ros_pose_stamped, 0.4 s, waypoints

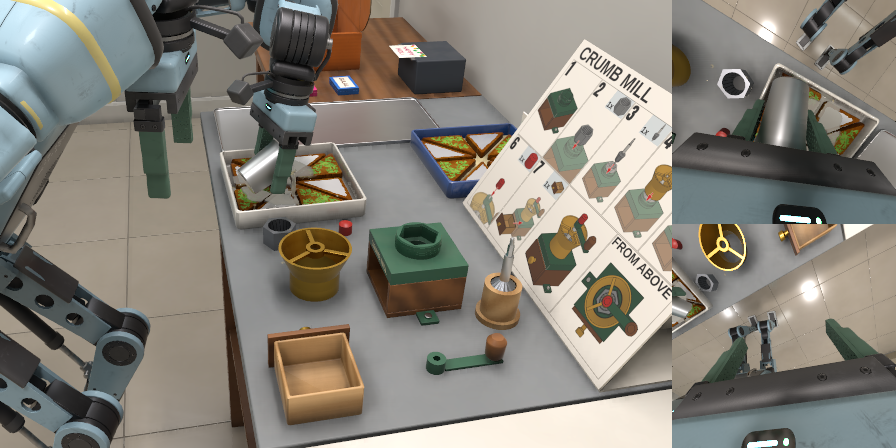R 354 -320 235, 0 0 -100, 0 -100 0, 110. L 429 -49 67, -20 -11 -97, -50 87 0, 54. Base. Camera 516 -973 580, 1 84 -54, 100 1 4
right_pose: {position: {x: 0.3541, y: -0.3196, z: 0.2350}, orientation: {x: 1.000, y: 0.000, z: 0.000, w: 0.000}}
right_gripper: {position: 0.1100}
left_pose: {position: {x: 0.4292, y: -0.0487, z: 0.0667}, orientation: {x: 0.255, y: -0.960, z: 0.028, w: 0.109}}
left_gripper: {position: 0.0544}
base: {forward: 0.0000, left: 0.0000, turn_left: 0.000}

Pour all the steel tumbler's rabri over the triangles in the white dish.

right_pose: {position: {x: 0.3541, y: -0.3194, z: 0.2352}, orientation: {x: 1.000, y: 0.000, z: 0.000, w: 0.000}}
left_pose: {position: {x: 0.4641, y: -0.0096, z: 0.0558}, orientation: {x: 0.253, y: -0.956, z: 0.039, w: 0.140}}
left_gripper: {position: 0.0448}
